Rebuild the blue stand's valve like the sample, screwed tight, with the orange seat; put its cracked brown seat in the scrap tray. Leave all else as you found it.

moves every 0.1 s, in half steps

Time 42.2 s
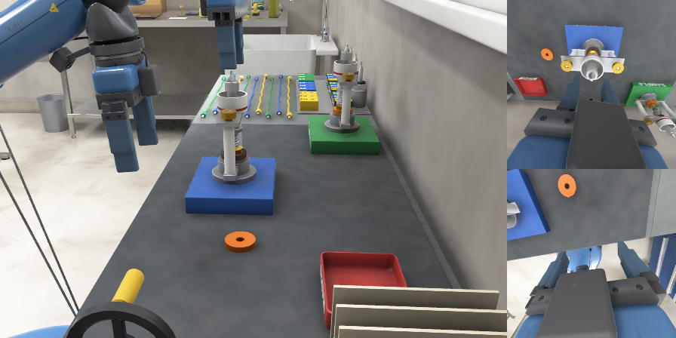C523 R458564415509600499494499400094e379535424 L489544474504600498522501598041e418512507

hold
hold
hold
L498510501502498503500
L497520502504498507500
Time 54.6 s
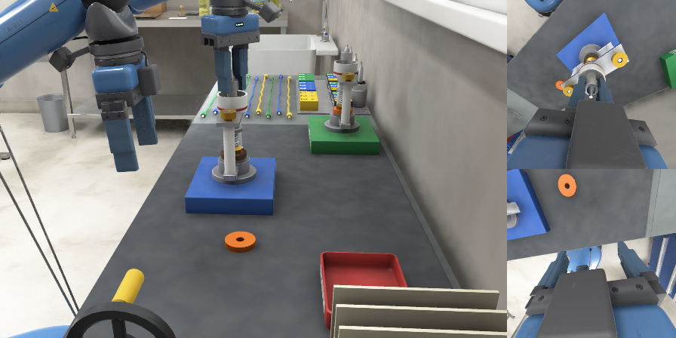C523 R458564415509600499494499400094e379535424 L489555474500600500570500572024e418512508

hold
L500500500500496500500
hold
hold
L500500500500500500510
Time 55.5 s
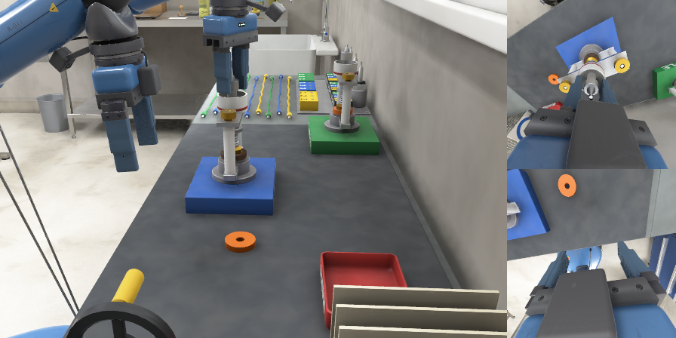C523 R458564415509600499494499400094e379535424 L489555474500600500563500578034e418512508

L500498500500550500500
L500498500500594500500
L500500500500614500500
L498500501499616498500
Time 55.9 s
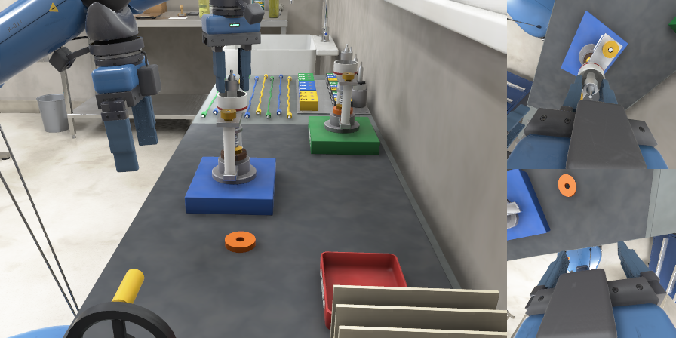C523 R458564415509600499494499400094e379535424 L489555474500600500598500519034e418512507

L498500501499616498500
L500498500500616500500
L500498500500616500500
L499500498500616500500
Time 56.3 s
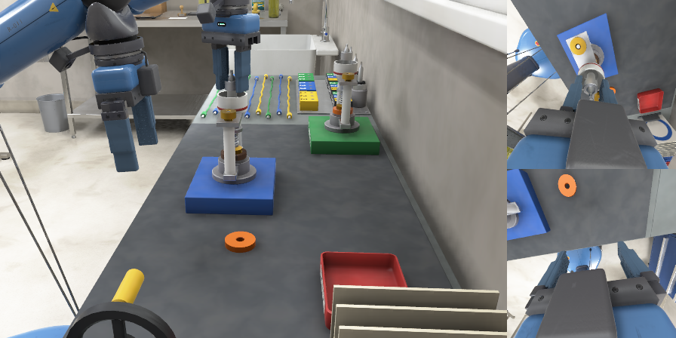C523 R458564415509600499494499400094e379535424 L489555474500600499576500435034e418512508

L500500500502616499500
L500498500502616499500
L498500501500616500500
L498500501500616500500
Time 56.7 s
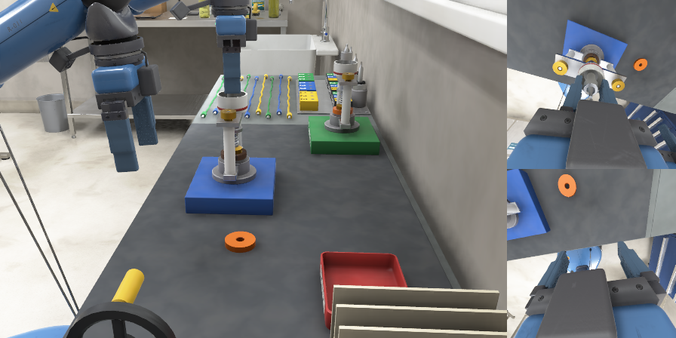C523 R458564415509600499494499400094e379535424 L489555474500600500497500400034e418513508

L500500500500616500500
L500500500500616500500
L500498500502616499500
L500498500502616499500
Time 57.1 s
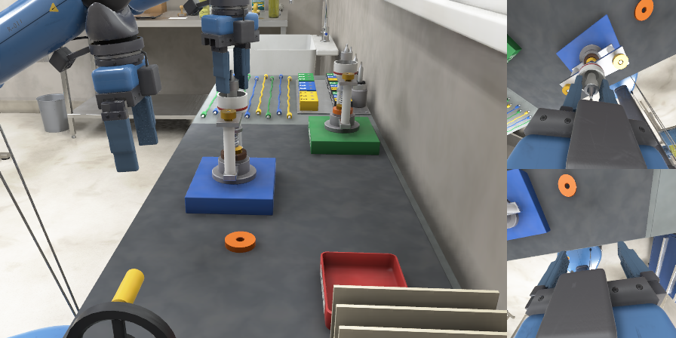C523 R458564415509600499494499400094e379535424 L489555474500600500420500440034e418512508

L499500498500616500500
L500500500500616500500
L498498501500616500500
L498498501500616500500
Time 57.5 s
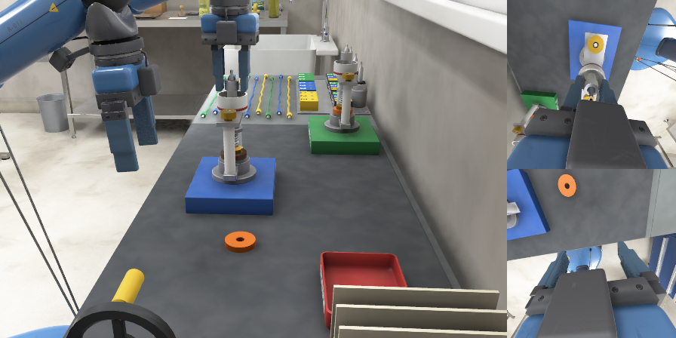C523 R458564415509600499494499400094e379535424 L489555474500600500403500525034e418512508

L500500500502616499500
L500500500502616499500
L500500500500616500500
L500500500500616500500
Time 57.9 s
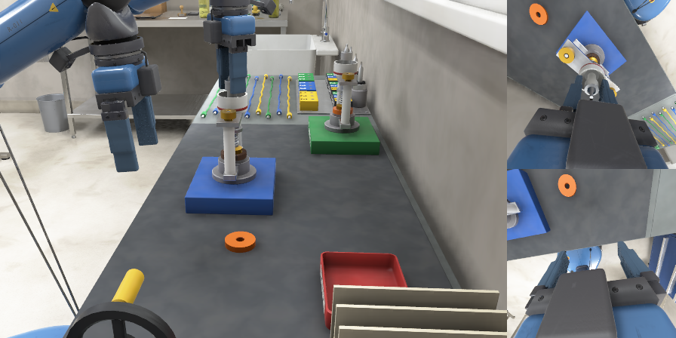C523 R458564415509600499494499400094e379535424 L489555474500600500459500591034e418512508

L500498500500616500500
L500498500500608500500
L498500501500568500500
L498500501
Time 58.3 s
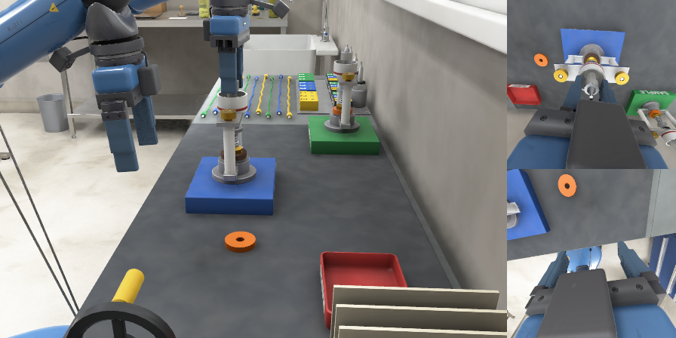C523 R458564415509600499494499400094e379535424 L489555474500600500521500598034e418512508

hold
hold
L500498500500500500485
hold
L500500500
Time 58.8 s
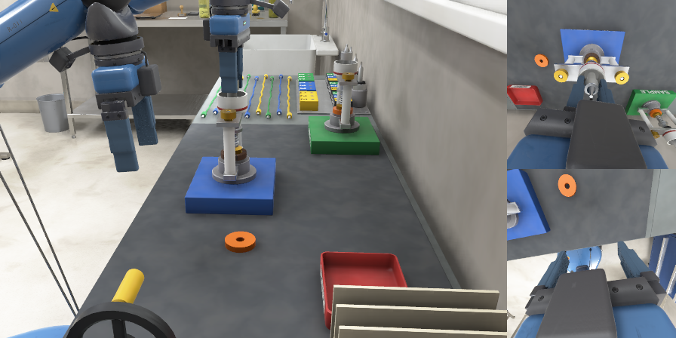C523 R458564415509600499494499400094e379535424 L489555474500600500522500598025e418512508

hold
hold
hold
L500498500500474500492
L500496500500426500500
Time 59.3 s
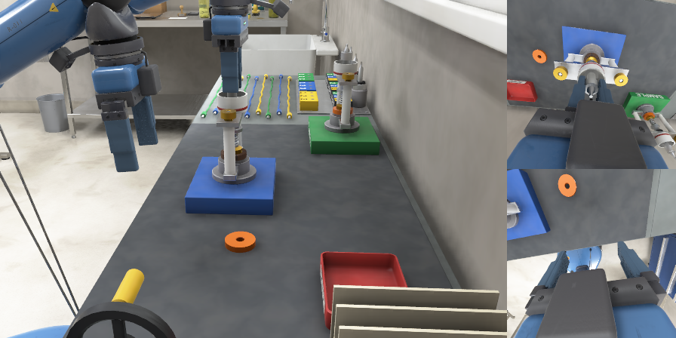C523 R458564415509600499494499400094e379535424 L489555474500600500505500600024e418512508

L499496498500394500500
L499496498500384500500
L499496498499384498500
L499496498499384498500
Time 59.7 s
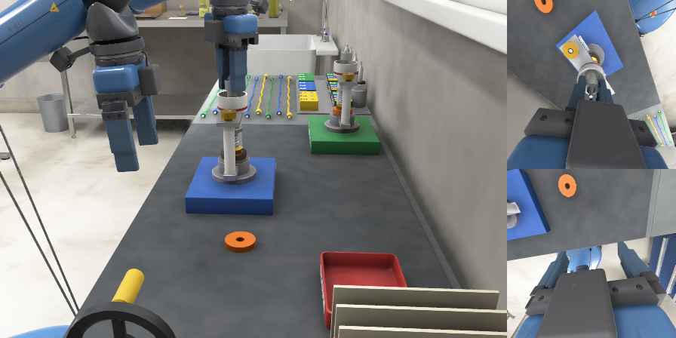C523 R458564415509600499494499400094e379535424 L489555474500600500426500567024e418512508

L499496498500384500500
L499496498500384500500
L499496498499384498500
L499496498499384498500
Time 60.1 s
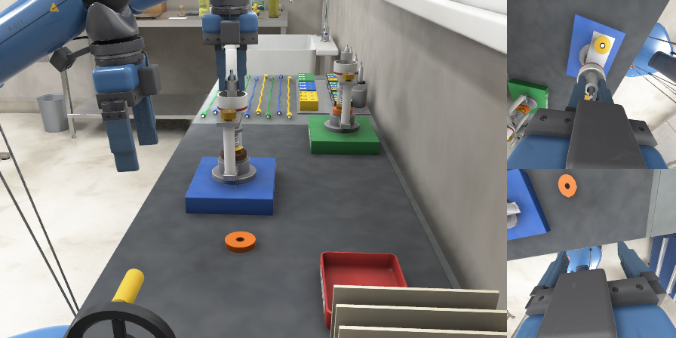C523 R458564415509600499494499400094e379535424 L489555474500600500401500484024e418512508

L501496497500384500500
L501496497500384500500
L501496497499384498500
L502496499499384498500
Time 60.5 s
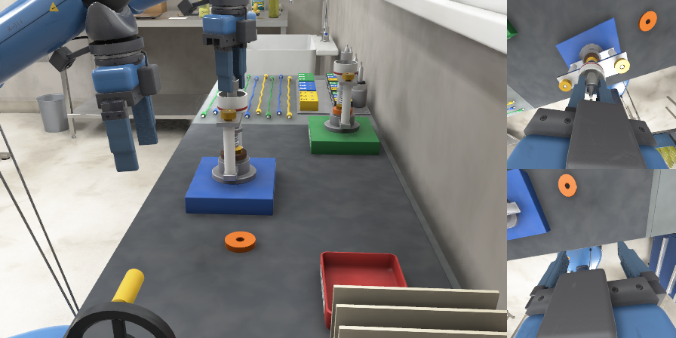C523 R458564415509600499494499400094e379535424 L488555474500600500450500413024e418512508

L502496499499382498500
L502496499499382498500
L502496499499384498500
L502496499499384498500
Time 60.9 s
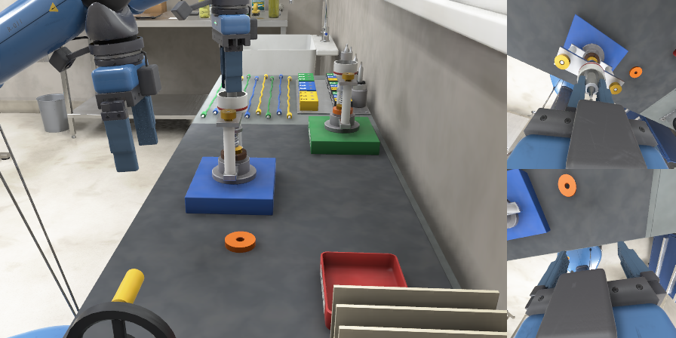C523 R458564415509600499494499400094e379535424 L488555474500600500537500407024e418512508

L502496499500384500500
L502496499500384500500
L502496499500384500500
L500496500500384500500
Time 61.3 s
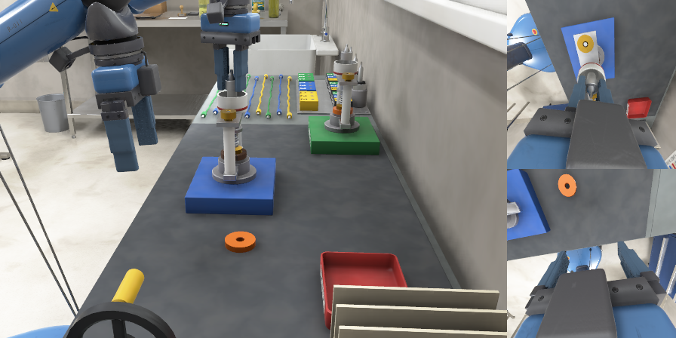C523 R458564415509600499494499400094e379535424 L489555474500600500596500471024e418512508

L500496500500384500500
L500496500500384500500
L500496500500382500500
L500496500500382500500
